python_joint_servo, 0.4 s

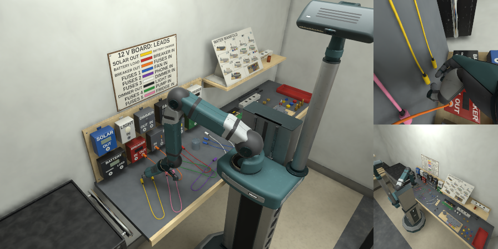R joints 69 60 122 -51 -56, 222 -473 868, -32 -54 -78, 89 -46 -5, 10, tips 17 29 106, 18 64 108, 7 43 74. Torso joints 777. Base. Camera 842 423 1951, -58 -58 -57, -70 71 0
arm.servo_j([1.201, 1.041, 2.121, -0.885, -0.973])
arm.gripper.move(0.010)
arm.move_thumb(0.017, 0.029, 0.106)
arm.move_index(0.018, 0.064, 0.108)
arm.move_middle(0.007, 0.043, 0.074)
torso.move(0.777)
base.move(0.000, 0.000, 0.000)

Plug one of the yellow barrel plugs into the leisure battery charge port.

arm.servo_j([1.196, 1.095, 2.101, -0.919, -0.968])
arm.move_index(0.017, 0.064, 0.108)
arm.move_middle(0.006, 0.043, 0.074)
